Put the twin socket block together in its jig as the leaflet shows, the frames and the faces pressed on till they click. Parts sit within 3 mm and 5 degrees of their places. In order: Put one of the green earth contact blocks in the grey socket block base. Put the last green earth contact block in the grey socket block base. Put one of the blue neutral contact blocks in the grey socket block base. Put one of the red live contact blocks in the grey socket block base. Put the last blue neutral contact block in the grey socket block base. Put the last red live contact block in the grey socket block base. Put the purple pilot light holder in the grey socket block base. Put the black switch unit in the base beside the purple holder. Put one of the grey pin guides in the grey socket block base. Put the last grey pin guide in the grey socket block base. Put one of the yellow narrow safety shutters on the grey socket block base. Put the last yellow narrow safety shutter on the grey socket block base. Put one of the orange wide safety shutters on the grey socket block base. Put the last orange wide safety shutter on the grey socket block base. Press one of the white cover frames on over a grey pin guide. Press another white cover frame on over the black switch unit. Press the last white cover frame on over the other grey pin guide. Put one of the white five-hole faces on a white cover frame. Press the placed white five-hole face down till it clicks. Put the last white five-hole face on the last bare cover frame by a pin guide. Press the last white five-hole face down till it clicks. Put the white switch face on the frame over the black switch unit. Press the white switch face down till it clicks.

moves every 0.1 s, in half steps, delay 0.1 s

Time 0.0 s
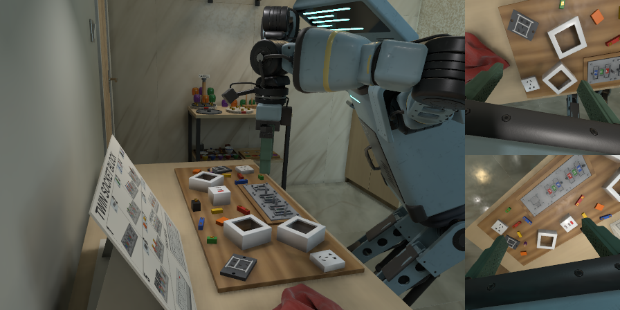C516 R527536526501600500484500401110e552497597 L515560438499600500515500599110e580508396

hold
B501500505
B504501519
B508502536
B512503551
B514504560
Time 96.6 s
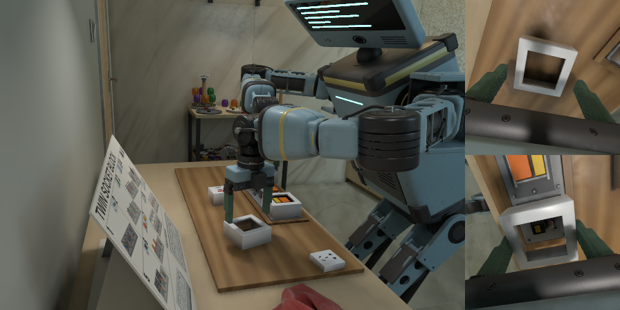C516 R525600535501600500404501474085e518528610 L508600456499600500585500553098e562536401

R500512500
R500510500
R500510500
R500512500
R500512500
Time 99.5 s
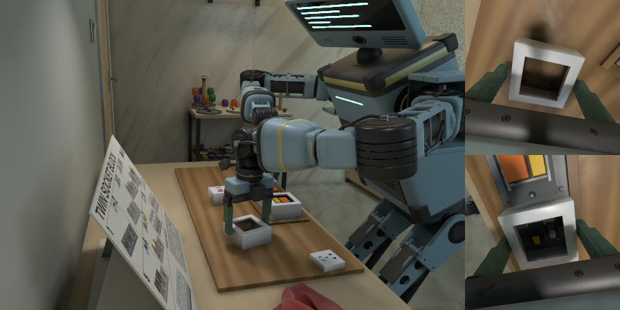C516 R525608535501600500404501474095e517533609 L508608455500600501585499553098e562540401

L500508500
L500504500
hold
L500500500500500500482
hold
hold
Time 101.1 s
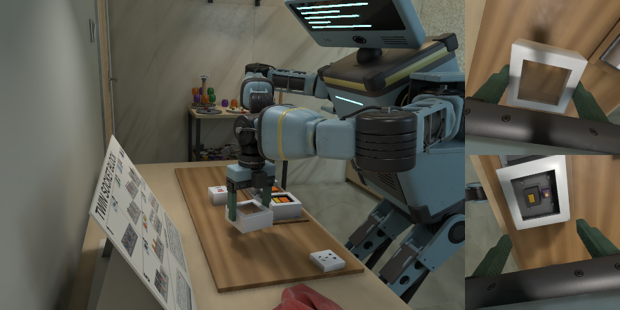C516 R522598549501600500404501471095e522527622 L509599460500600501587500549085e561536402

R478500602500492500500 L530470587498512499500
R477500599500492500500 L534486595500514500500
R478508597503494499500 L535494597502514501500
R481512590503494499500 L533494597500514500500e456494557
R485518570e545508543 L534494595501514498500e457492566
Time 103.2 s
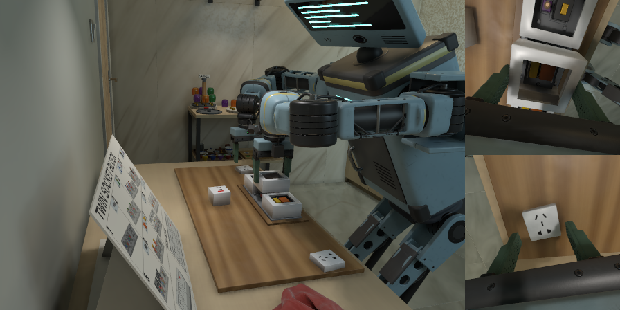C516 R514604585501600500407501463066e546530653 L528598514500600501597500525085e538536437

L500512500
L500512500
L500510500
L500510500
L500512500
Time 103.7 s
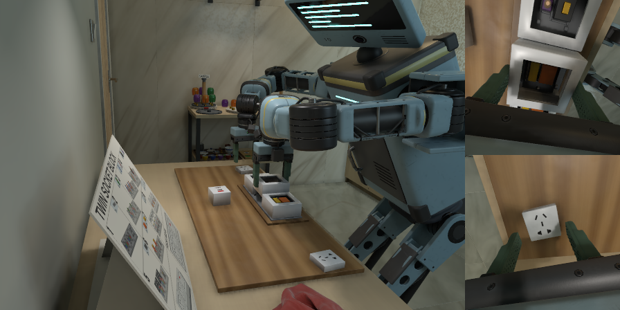C516 R514604585501600500407501463066e546530653 L528601514500600501597500525085e538538437

L498512499
L500510500
L500510500
L500510500
L500512500
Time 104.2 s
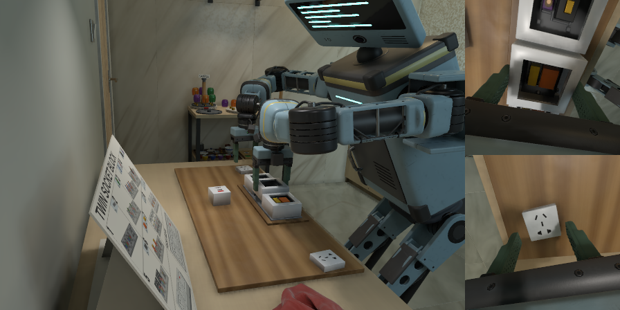C516 R514604585501600500407501463066e546530653 L528604513500600501597500525085e539540437

L500512500
L500510500
L500510500e498500504
L500508500e498500504
Le499500502
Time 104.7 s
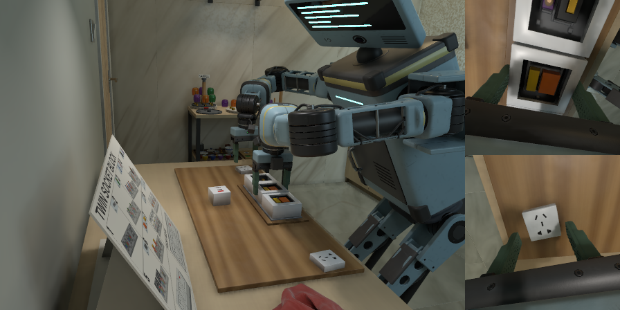C516 R514604585501600500407501463066e546530653 L528607514500600501597500525085e539541437

L500502500
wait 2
L500504500500500500490
L500508500
L500516500
L500522500
L500528500
L501532498
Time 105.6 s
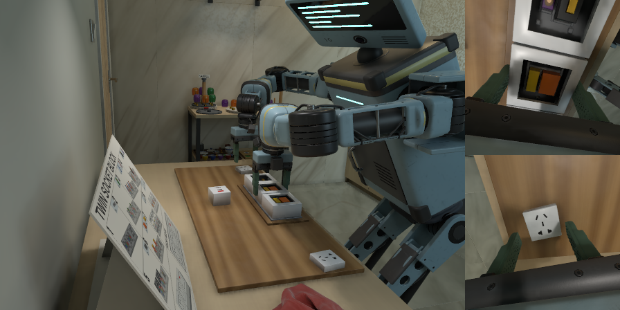C516 R514604585501600500407501463066e546530653 L528607514500600501597500525085e539541438

L501534498
hold
hold
R498510499 L501520498
R496522498 L501510498
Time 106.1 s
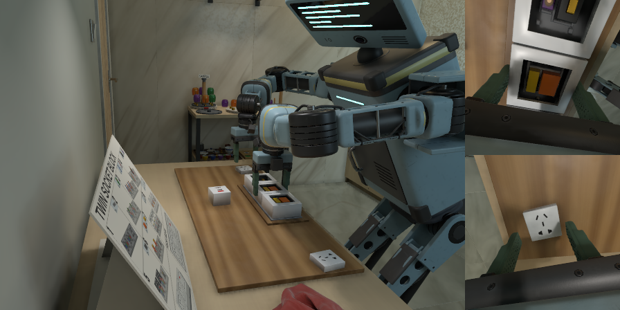C516 R514604585501600500407501463066e546531653 L528607514500600501597500525085e539542438

R496530500 L501506498
R498530499499498502500 L501502498500500500510
R500524500
R500514500500500500483
R500506500
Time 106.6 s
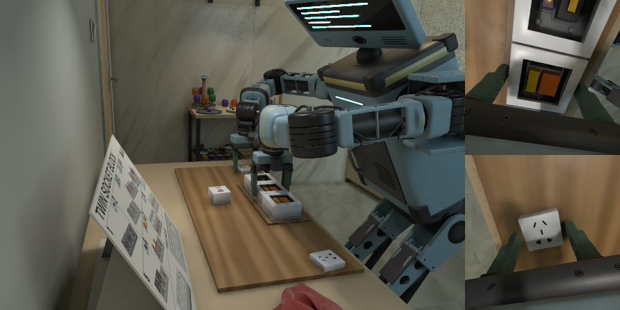C516 R514611585501600499407501462066e545533652 L528608513500600501597500525095e539542437

hold
hold
L500498500
R500502500500500500493 L500488500
R500500500 L501474498500498500500
R500490500500498500504 L503462488500488500500
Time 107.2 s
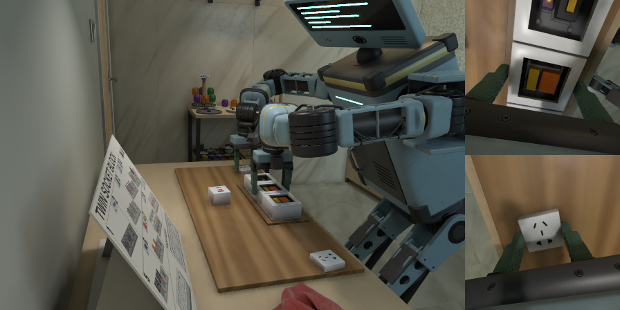C516 R514612585501600499407501463054e545533652 L528606513500600501597500526095e539541437

R501474498500494500500 L507456475500476500500e507470475
R503452488500484500500e497478497 L513468453500458500500
R507436473500474500500e491472492 L518484432500440500500
R515438445502462501500e472472475 L521494426500432500500
R519452421502454501500e451474453 L519498430498430499471
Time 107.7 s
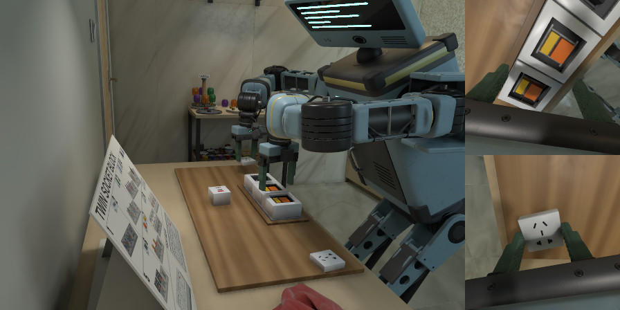C516 R515600581501600500414500449054e544530651 L532597501500600501580500560095e542536427

R520474406501448498500e437480434 L517502435499430497500
R523488401499444497500e436486425 L518502438501428498500
R523492399500440500500e438488415 L517500440500428500500
R523494399500440500500e442492406 L516498442500428500500
R523498399500440500500e449494404 L517500444498430499500
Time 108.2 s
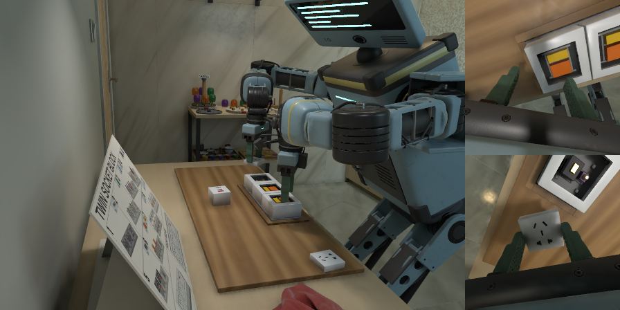C516 R521594555501600501453501412054e528524632 L536597484500600501524499597066e553536410

R523496399498440499500 L515500445498430499500
R523496399498442499500 L515502445500428500500
R525498402500446500500 L517502444500428500500
R523498405500452500500 L515498445500430500500
R521502411498460499500e486502409 L515500445500430500500
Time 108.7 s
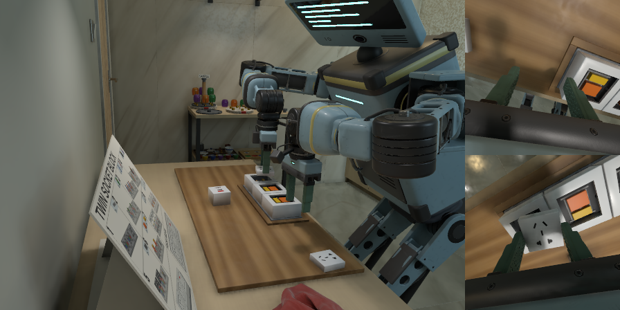C516 R527593527501600501506501400054e517524605 L541597468500600501457499590066e567537397

R516514433498472499500e493504430 L516502446500430500500
R510520456499482502500 L517500444500428500500
R503520477499490502500 L515498444498428499500
R502518494 L516500442498430499500e562492472
R500510500 L518500438500430500500e570490473
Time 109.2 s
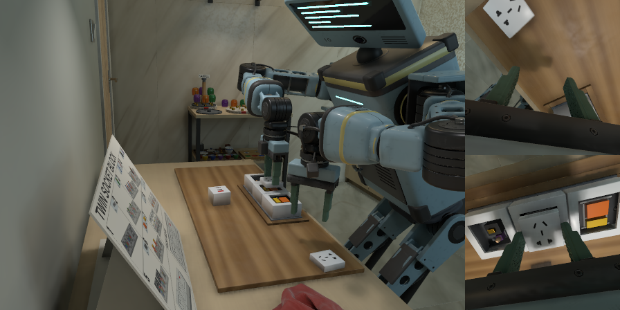C516 R531598514501600501526500403054e515526587 L545597452500600501409500543066e583537387

R499504502 L517502435500430500500e574494475
L519506434500432500500
L519510434500436500500
R500500500 L515518444500448500500
L511524459498460499500
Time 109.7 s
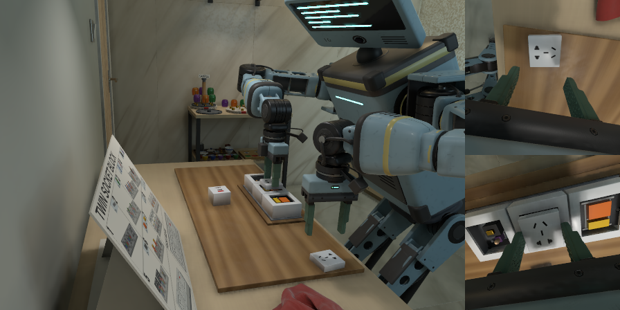C516 R531599514501600500526500403054e515527588 L550599434500600501402500480066e604536381

L506522476498474499500
L502518490500484500500
L502510496
hold
L500500500
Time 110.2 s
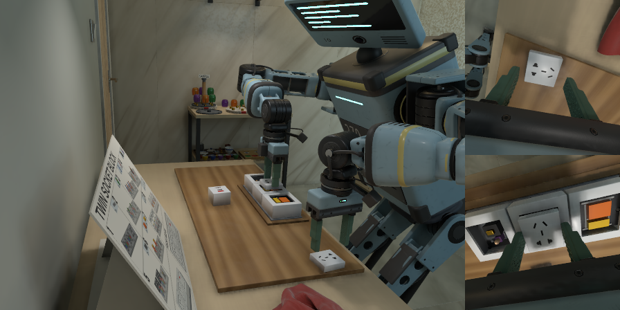C516 R530599514501600500526500403054e515527587 L552604429500600501407500462066e610536380

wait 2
R500502500501500498500
R500506500
R500508500501500498500
R500508500
R500508500
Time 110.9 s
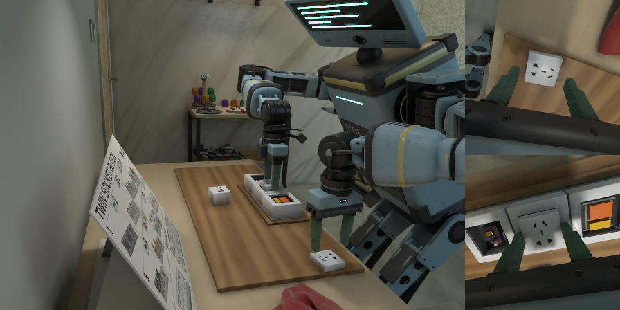C516 R530600514502600501526500403054e515528587 L552604429500600500407500463066e610536380

R500508500
R500508500
R500508500
hold
hold
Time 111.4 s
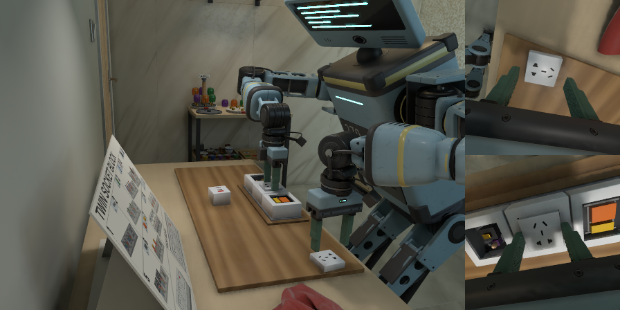C516 R530602514502600501526500403054e514529587 L552604429500600500407500463066e610536380

hold
R500500500500500500510
R500500500500500500506
hold
hold
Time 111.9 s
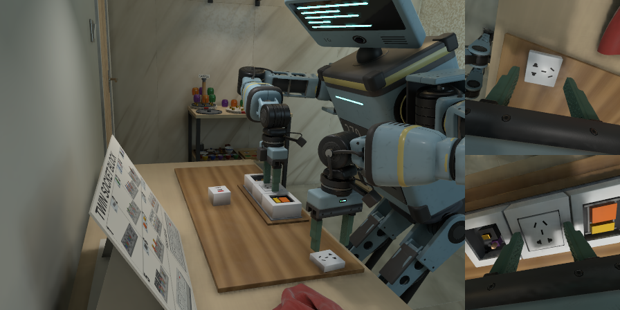C516 R530602514502600501526500403060e514529587 L552604429500600500407500463066e610536380

R499496502
R499488502
R500486500
hold
hold
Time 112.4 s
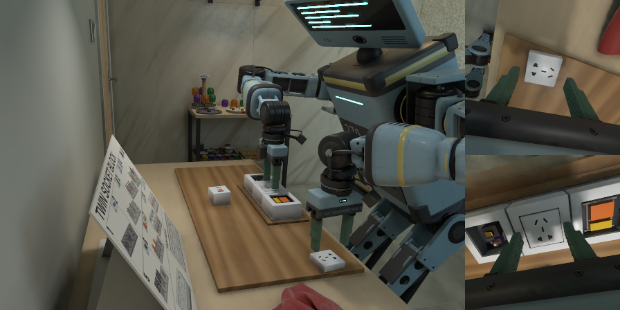C516 R530600514502600501526500403060e514528587 L552604429500600500407500463066e610536380

R502500501500500500466
hold
R500500500
hold
hold
hold
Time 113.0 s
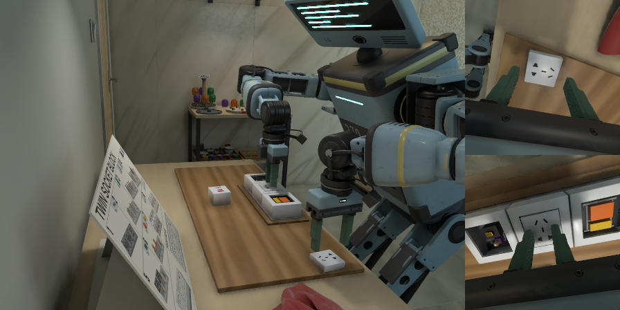C516 R531600514502600501526500403026e514528587 L552604429500600500407500463066e610536380

R500502500
R500506500
R500512500
R500514500
R500512500
R500514500
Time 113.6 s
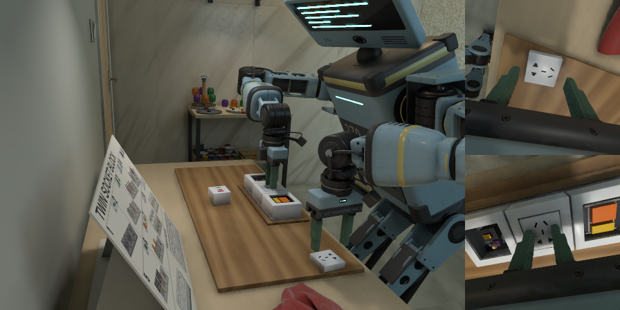C516 R531602514502600501526500403026e514529587 L552604429500600500407500463066e610536380

R500520500
R500526500
R499530502
R500530500
hold
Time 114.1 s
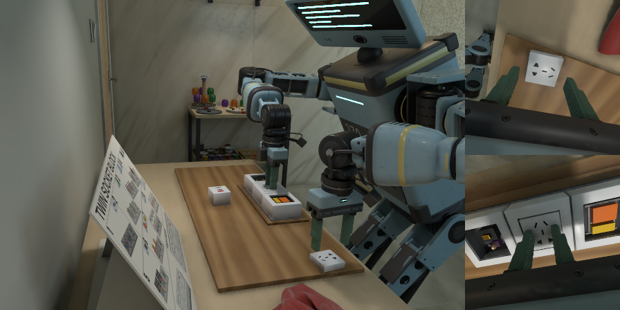C516 R531602514501600501526500403026e514529587 L552604430500600500407500463066e610536380

hold
R500516500 L496512500
R500502500 L496522500
R497490501 L496530500
R489480500 L497530501
R462476497498498499500 L499524502
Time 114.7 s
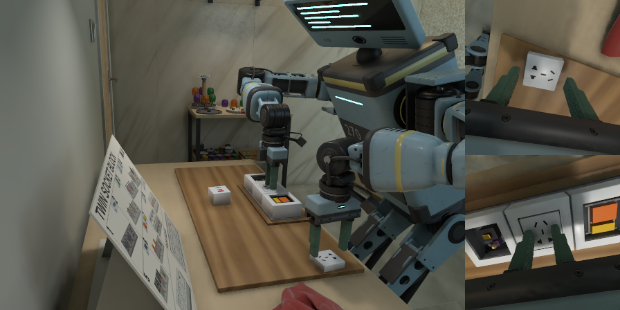C516 R530601514502600501526500403026e514529587 L551608429500600500407500462066e608538380

R433480495498496499500 L500516500499498502483
R409488494499494502500 L500508500
R398496494499492502540e500500496 L500502500500500500500
R398502494500492500500e500502489
R407502495502494501500 L500500500
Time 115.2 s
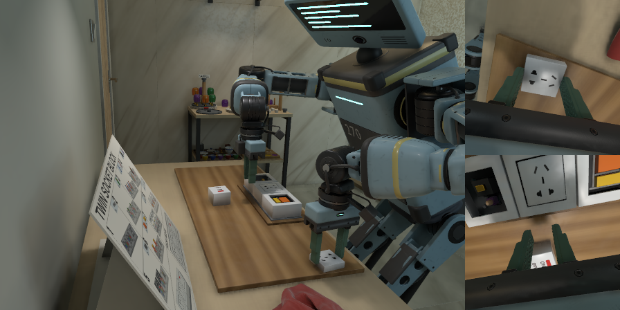C516 R511597512502600500530499405036e514528588 L551612430499600500408500462054e608539380

R426506495501496503500 L500490500500504500493
R443510495499496502500 L500478500500512500500
R464510498 L499462506500528500504
R481510498 L496450514500546500500
L494448524500560500500
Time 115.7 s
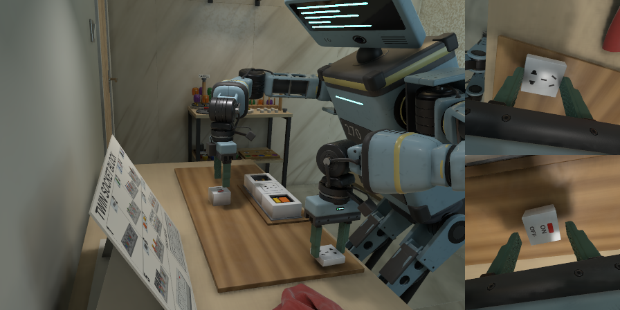C516 R492599511502600500534500406066e514531583 L551607430499600500404499472054e608538380

L490454535501566498500e466488503
R500500500 L489466541499568497500e451488507
L487478545500568500500e450494511
L487486547500568500500e446498514
L487492547500570500500e445500516
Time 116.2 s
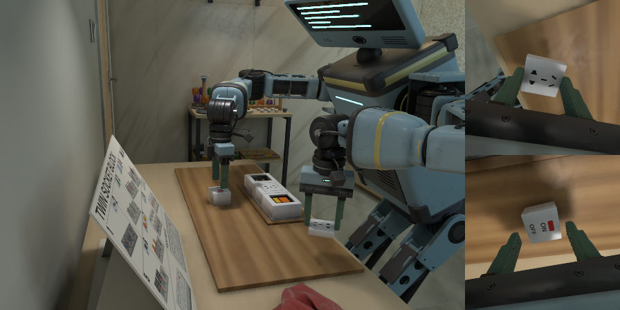C516 R491600511501600500534500406066e514531583 L548596440500600500406500534054e599535382

R500502500 L487496547500570500500e448498515
L487496545502568501500
L487498545500568500500
L487498545500568500500
L487498545500568500500
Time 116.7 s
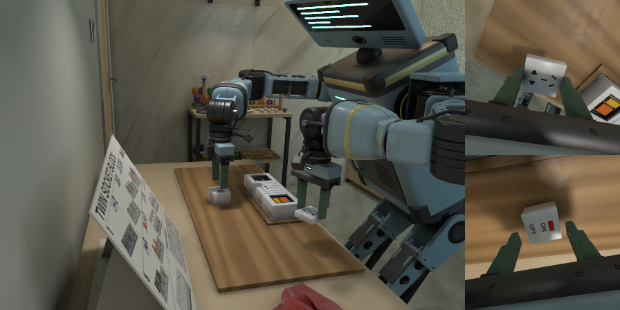C516 R491600511501600500534500406066e514531583 L545594453500600500447500585054e584535386

L488498543500568500500
L488498543500568500500e453494528
L487498545501568498500e453492528
L487498545501568498500e454496531
L487498547500570500500e456502531
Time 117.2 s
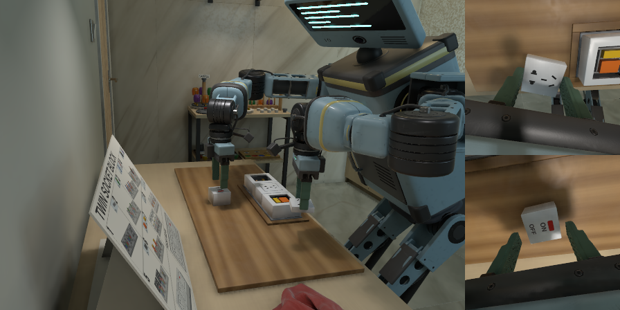C516 R491600511501600500534500406066e514531583 L541594465500600500510500600054e571534394

L487498547502570501500e456496538
L486498548502568501500e458498538
L485498550500568500500e456500542
L484500554500568500500e455498544
L485504556500566500500
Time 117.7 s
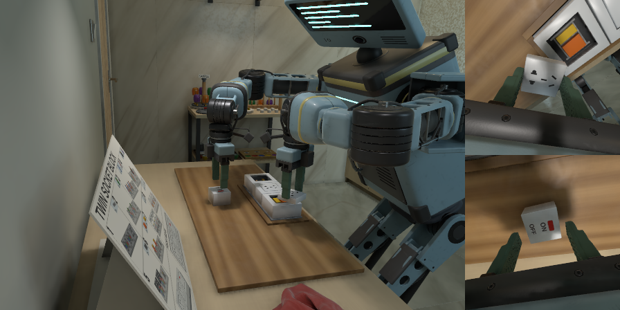C516 R491600511501600500534500406066e514531583 L537593479500600501569499572054e558534404

L485504555500562500500
L487510545502550501500
L491520531502534501500
L496522516500518500500
L500518504
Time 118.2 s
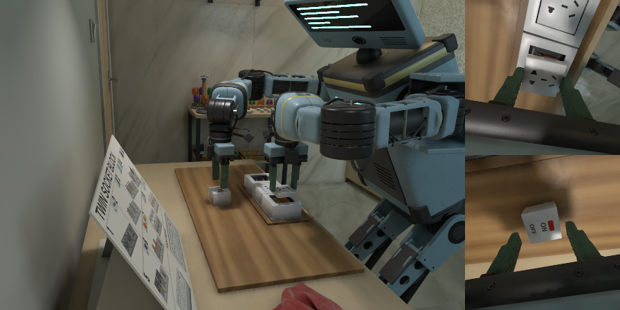C516 R491600511501600500534500406066e514531583 L534596492500600501596499529054e549536416

L500510500
hold
hold
hold
L500502500
L500506500501500503500
